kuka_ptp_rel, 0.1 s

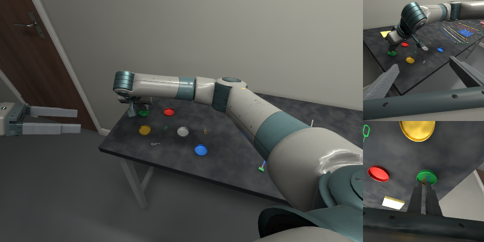R joints 70 24 -76 85 40 -94 89, 770 -181 29, 43 -28 -86, 54 84 -1, 8. L joints 51 35 -34 98 -73 77 -26, 610 70 206, -6 -90 -43, -94 -10 33, 128. Torso joints 662. Camera 128 -37 588, 62 -33 -72, -47 -88 0

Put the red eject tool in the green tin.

R: PTP_REL {A1 -0.11, A2 -0.10, A3 -0.04, A4 -0.15, A5 -0.12, A6 0.12, A7 0.03}
R: GRIP(7.3)
